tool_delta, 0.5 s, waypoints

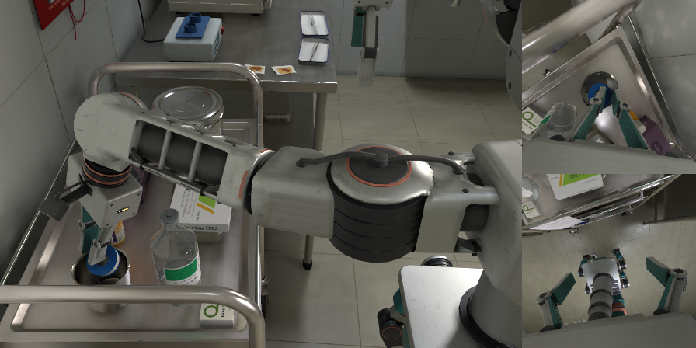R 174 402 809, 0 100 0, 7 0 100, 144. L -270 595 552, -32 94 8, -66 -28 70, 15. Camera 1489, 0 63 78, 100 0 0

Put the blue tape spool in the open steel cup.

R500500500500500500501 L489483554500500500497
